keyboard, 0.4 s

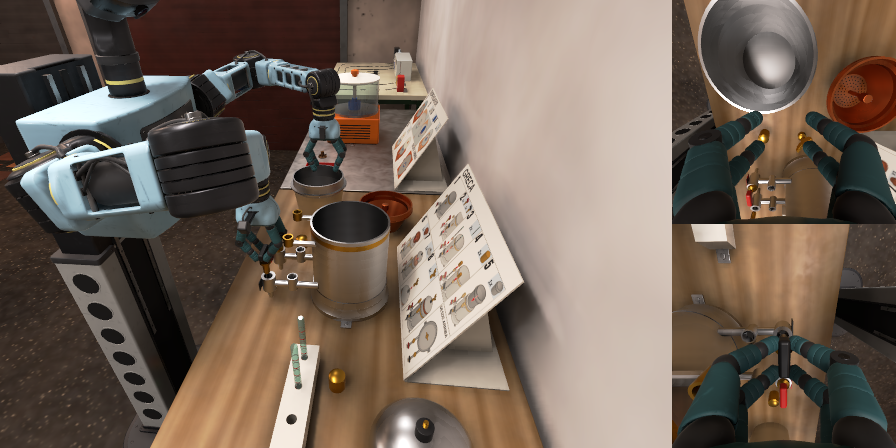R -163 480 633, 0 100 0, -99 0 11, 6, tips 19 -10 130, 19 12 130, -19 11 130, -19 -11 130. L -36 433 975, 0 100 -1, 99 0 -10, 44, tips 19 30 131, 19 -30 131, -19 -30 131, -19 30 131. Base. Camera 634, -1 55 84, 100 2 0

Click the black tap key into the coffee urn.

R> d1 f10 x6 L> x1
